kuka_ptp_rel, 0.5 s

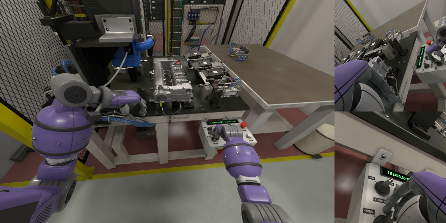R joints 26 10 -4 79 1 -59 17, 518 -247 809, -1 1 -100, 98 -22 -1, 23, tips 14 27 124, 25 67 125, 6 64 124, -10 41 57. L joints 29 27 1 132 55 -98 -7, 395 157 1095, 13 -12 -98, -73 66 -18, 21, tips 15 -29 124, 23 -65 125, 6 -65 125, -10 -40 66. Torso joints 527. Base. Head 6 45. Camera 99 9 1426, 70 7 -71, 10 -99 0

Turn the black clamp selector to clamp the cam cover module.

R: PTP_REL {A1 2.10, A2 -0.82, A3 -5.39, A4 -2.02, A5 -12.58, A6 -6.66, A7 24.85}
R: GRIP(6.1)
R: SET_thumb({thumb_x -0.3, thumb_y -1.7, thumb_z 0.3})
R: SET_index({index_x 0.0, index_y 0.0, index_z 1.1})
R: SET_middle({middle_x 0.6, middle_y 1.0, middle_z 0.6})
R: SET_ring({ring_x 0.0, ring_y 1.8, ring_z -1.5})
L: PTP_REL {A1 0.03, A2 0.02, A3 0.05, A4 0.09, A5 0.05, A6 -0.05, A7 0.04}
